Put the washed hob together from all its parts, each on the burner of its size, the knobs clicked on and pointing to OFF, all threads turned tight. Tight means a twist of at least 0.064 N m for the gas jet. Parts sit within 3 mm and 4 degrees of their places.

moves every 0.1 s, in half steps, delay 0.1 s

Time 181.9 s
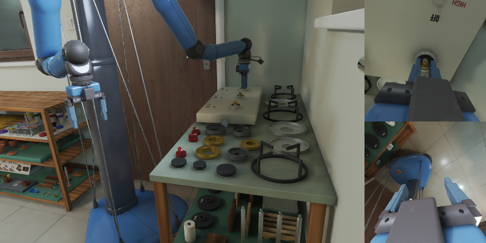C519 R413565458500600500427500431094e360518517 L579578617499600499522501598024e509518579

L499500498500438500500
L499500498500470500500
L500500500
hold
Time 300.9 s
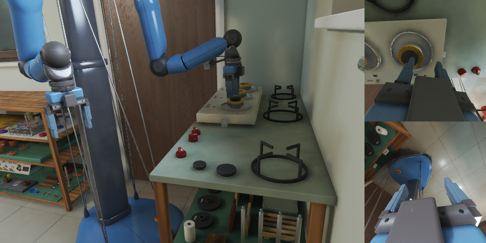C519 R405565439500600500427500432094e353518499 L544566518501600500447501415053e469530536

L456510403
L456514403
L459516404
L459516404
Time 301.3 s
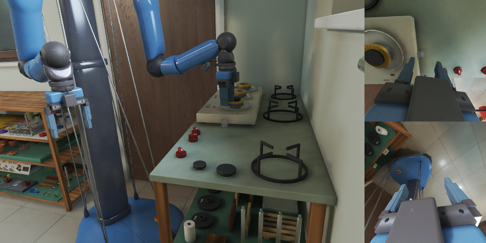C519 R405565439500600500427500432094e353518499 L534569496501600501447501415053e467530535

L458516402
L458516402
L458518402
L458518402
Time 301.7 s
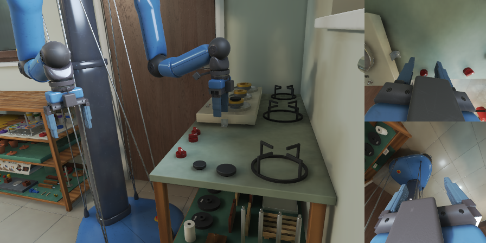C519 R405565439500600500427500432094e353518499 L526572477501600501447501415053e469530532

L458516402
L459516404
L461516402
L459516401
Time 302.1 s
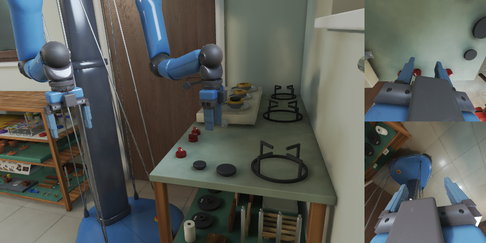C519 R405565439500600500427500432094e353518499 L516576456501600501447501415053e472528524

L458516402
L459516404
L461516407
L466518420
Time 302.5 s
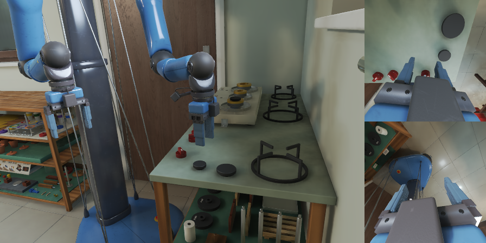C519 R405565439500600500427500432094e353518499 L507580435501600501447501415053e475525510

L475520439
L486518463
L494516485
L499510496
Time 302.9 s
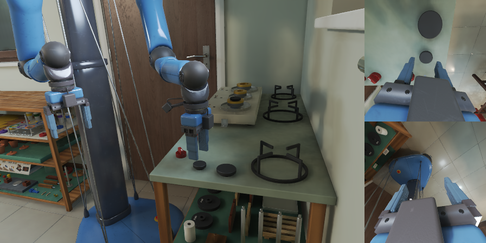C519 R405565439500600500427500432094e353518499 L502584423500600500447501415053e476520499

L500502500
L500498500500500500500
hold
L500502500
L500508500
